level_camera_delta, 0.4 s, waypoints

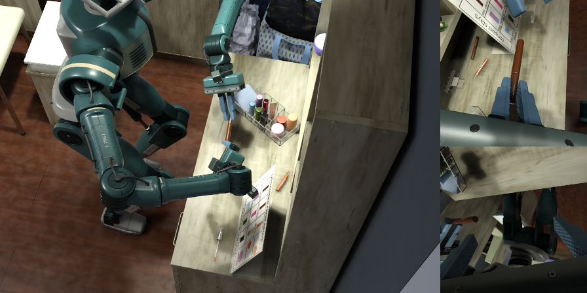R 2 1543 874, -28 71 65, -45 50 -74, 110. L 42 1540 1031, 19 69 -70, -90 41 17, 11. Base. Camera 1722, 1 86 52, 100 -1 0

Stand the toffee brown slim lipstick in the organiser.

R500501500500500500500 L541482540488438576489 B500500500
